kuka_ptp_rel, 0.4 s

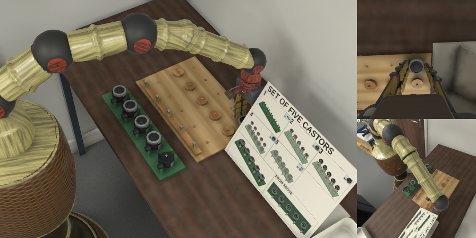R joints -4 58 20 47 0 54 -14, 816 50 44, 0 0 -100, 31 -95 0, 48. Torso joints 258. Base. Camera 314 -1071 1491, 14 62 -77, 97 -23 -1

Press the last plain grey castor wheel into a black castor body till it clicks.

PTP_REL {A1 0.85, A2 -11.85, A3 4.93, A4 10.83, A5 0.02, A6 -3.94, A7 -0.87}
GRIP(38.9)
